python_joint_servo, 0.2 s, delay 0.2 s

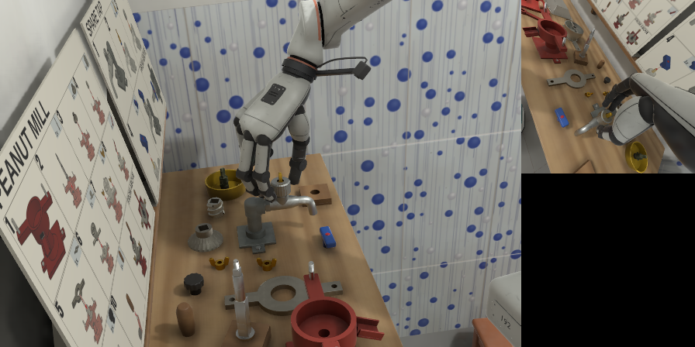R joints 66 25 98 21 76 -133, 396 -436 112, 1 -1 -100, 92 40 0, 47, tips 21 32 177, 34 100 178, 9 100 178, -14 57 94, -30 56 84. Torso joints 464. Base. Camera 654 479 668, -21 -85 -49, -96 28 -9
arm.servo_j([1.159, 0.430, 1.703, 0.360, 1.322, -2.317])
arm.gripper.move(0.047)
arm.move_thumb(0.021, 0.032, 0.177)
arm.move_index(0.034, 0.100, 0.178)
arm.move_middle(0.009, 0.100, 0.178)
arm.move_ring(-0.014, 0.057, 0.094)
arm.move_little(-0.030, 0.056, 0.084)
torso.move(0.464)
base.move(0.000, 0.000, 0.000)

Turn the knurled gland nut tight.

arm.servo_j([1.141, 0.536, 1.549, 0.182, 1.566, -2.534])
